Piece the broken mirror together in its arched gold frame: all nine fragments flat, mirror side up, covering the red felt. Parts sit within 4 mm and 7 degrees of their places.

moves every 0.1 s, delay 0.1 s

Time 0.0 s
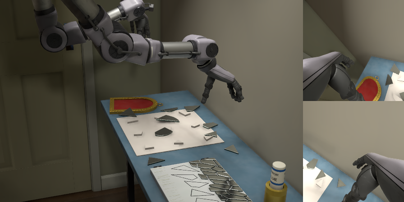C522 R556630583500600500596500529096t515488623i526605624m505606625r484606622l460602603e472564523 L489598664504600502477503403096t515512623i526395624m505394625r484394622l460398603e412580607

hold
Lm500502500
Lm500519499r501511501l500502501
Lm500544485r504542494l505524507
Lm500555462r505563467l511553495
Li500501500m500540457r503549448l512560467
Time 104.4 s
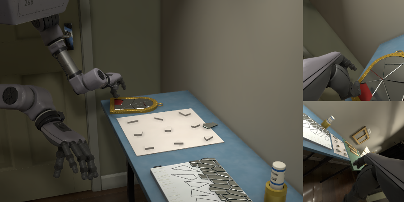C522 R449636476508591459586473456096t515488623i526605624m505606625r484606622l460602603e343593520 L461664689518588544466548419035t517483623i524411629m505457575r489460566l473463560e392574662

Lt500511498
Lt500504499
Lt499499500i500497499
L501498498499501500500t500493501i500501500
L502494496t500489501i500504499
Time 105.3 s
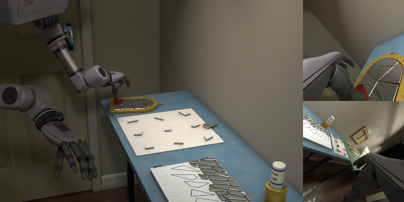C522 R449636476508591459586473456096t515488623i526605624m505606625r484606622l460602603e343593520 L467663684516591538454541422047t515494622i525408626m505457575r489460566l473463560e394573665

L547503473492522512500t500490488i499509489
L547503472492522511500t500497494i500509487
L547503472492523510500t500496497i500504493
L546504472492523510500t500498499i500504496
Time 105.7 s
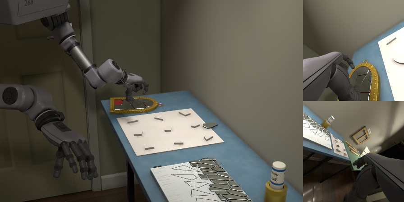C522 R449636476508591459586473456096t515488623i526605624m505606625r484606622l460602603e343593520 L485665673510596526428525435031t516484610i524420614m505457575r489460566l473463560e402575668

L548504472492524509500t500499499i500501500
L548503472493524507500t500495499i499506498m500500498r500500498l500499498
L546503473494523506500t500499500i500502499m500500499r500500499l500499500
L547504472494524506500t500498500i500502499l500500499
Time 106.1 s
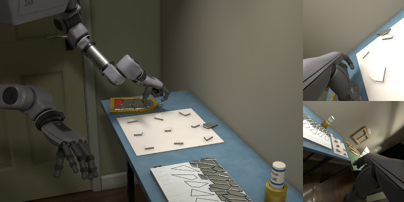C522 R449636476508591459586473456096t515488623i526605624m505606625r484606622l460602603e343593520 L506667659503599511406507465025t516481608i523426610m505457574r489460565l473462559e417580670

L547504472494524506500t500502500i500499500m500500501r500500501l500500501
L546504472494524505500i500499500
L547504472495524504500
L545504473496523503500
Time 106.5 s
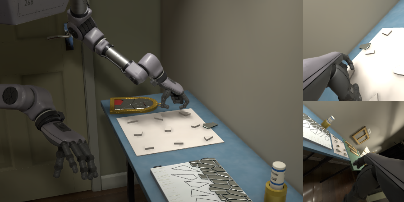C522 R449636476508591459586473456096t515488623i526605624m505606625r484606622l460602603e343593520 L526669647498600502400498500026t516482608i523425610m505457574r489460566l473462560e434587665

L544505473496522503500
L544505473496522503500
L542504474496522502500
L535503478497519502500
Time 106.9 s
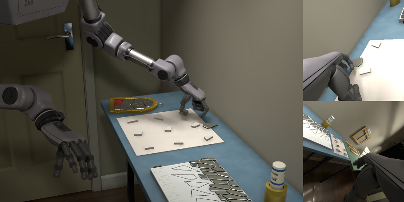C522 R449636476508591459586473456096t515488623i526605624m505606625r484606622l460602603e343593520 L543671636494600498404495528026t515482608i523425610m505457574r489460566l473462560e448591657

L525504484498514501500
L515504490499508500500
L506504496500504500500
L501502499
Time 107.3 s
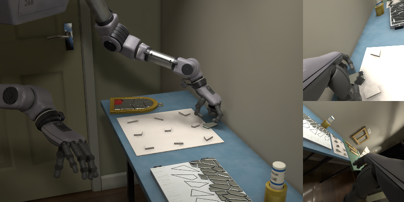C522 R449636476508591459586473456096t515488623i526605624m505606625r484606622l460602603e343593520 L554672629492600496412495548026t515482608i523425610m505457574r489460566l473462560e463592649

hold
hold
L499504500
L499508499
